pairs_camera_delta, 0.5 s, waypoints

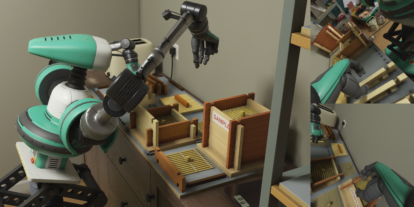R 153 -141 1441, 0 91 41, 49 -36 79, 31, tips 15 24 124, 24 70 125, 6 69 125, -10 40 66, -21 39 59. L -101 -48 1931, -4 88 48, -43 -45 79, 33, tips 15 -23 124, 23 -71 125, 6 -71 126, -10 -40 66, -22 -39 59. Base. Camera 842, 0 -91 -41

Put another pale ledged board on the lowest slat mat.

R: position x=+0 y=-1 z=+1 grip=+1 thumb thumb_x=+0 thumb_y=+0 thumb_z=+0 index index_x=+0 index_y=+0 index_z=+0 middle middle_x=+0 middle_y=+0 middle_z=+0 ring ring_x=+0 ring_y=+0 ring_z=-1 little little_x=+0 little_y=+0 little_z=+0 | L: position x=-1 y=+27 z=+12 rotation rx=+0.0 ry=+0.1 rz=+0.0 grip=-14 thumb thumb_x=+0 thumb_y=-7 thumb_z=+0 index index_x=+0 index_y=+6 index_z=+0 middle middle_x=+0 middle_y=+9 middle_z=-1 ring ring_x=+0 ring_y=+1 ring_z=+0 little little_x=+1 little_y=-1 little_z=+0 | base forward=+0 left=+0 turn_left=+0.0
